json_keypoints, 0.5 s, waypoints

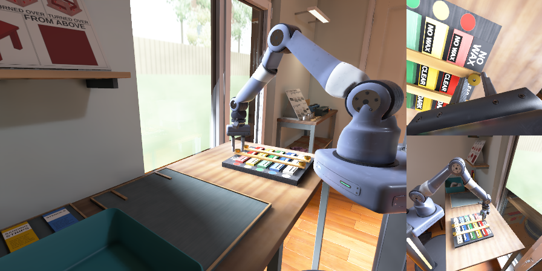R 344 -440 60, 0 0 -100, 100 -8 0, 33. Base. Camera 589 591 395, -7 -97 -24, -100 7 -1
{"arm": {"points": [343.7, -440.1, 179.9, 317.2, -437.9, 59.9, 370.3, -441.9, 59.9]}, "base": [0.0, 0.0, 0.000]}

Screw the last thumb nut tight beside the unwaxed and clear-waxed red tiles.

{"arm": {"points": [343.3, -440.3, 179.9, 326.2, -440.6, 59.9, 361.4, -439.7, 60.0]}, "base": [-0.3, 0.6, 0.000]}
